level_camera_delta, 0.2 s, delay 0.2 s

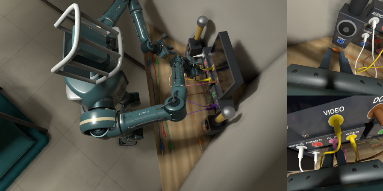R 276 1020 523, 74 66 9, 13 -1 -99, 11. L 123 1063 694, 74 62 26, 34 -1 -94, 24. Base. Camera 1981, -5 94 35, 100 5 0

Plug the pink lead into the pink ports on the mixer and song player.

R510500500500500500490 L500500500 B500500500
